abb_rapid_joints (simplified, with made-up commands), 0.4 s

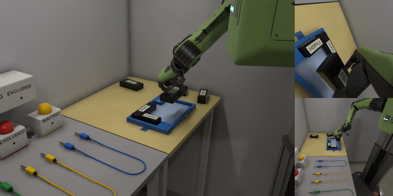R joints -52 71 126 -76 71, 228 -478 123, -30 -45 -84, 90 -43 -10, 36, tips 14 12 124, 15 80 126, 6 45 63, -10 43 56. Torso joints 821. Base. Camera 231 514 546, 9 -90 -42, -99 -10 1
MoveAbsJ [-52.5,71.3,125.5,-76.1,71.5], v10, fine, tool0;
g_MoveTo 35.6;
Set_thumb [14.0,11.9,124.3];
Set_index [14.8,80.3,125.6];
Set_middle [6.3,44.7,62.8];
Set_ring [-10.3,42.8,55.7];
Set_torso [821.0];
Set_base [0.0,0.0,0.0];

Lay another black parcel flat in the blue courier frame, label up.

MoveAbsJ [-53.8,73.4,126.1,-76.3,73.8], v80, fine, tool0;
g_MoveTo 20.7;
Set_thumb [14.2,23.7,123.4];
Set_index [15.8,68.5,124.5];
Set_middle [6.3,44.2,63.2];
Set_ring [-10.3,42.6,55.8];
Set_torso [794.2];
